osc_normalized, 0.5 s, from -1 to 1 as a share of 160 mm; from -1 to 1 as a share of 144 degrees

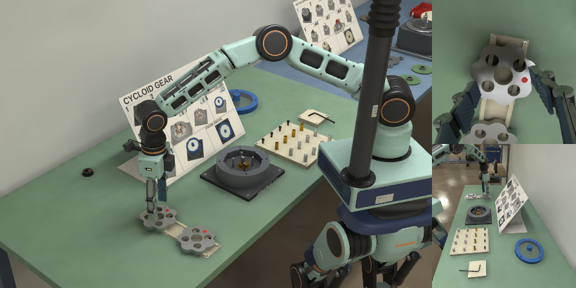R 106 628 44, 0 0 -100, 87 -49 0, 73. Base. Camera -1148 811 1064, 81 -22 -55, -27 -96 0

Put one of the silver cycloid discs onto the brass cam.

[0.005, -0.007, -0.130, 0.000, 0.000, 0.000, -0.77, 0.000, 0.000, 0.000]
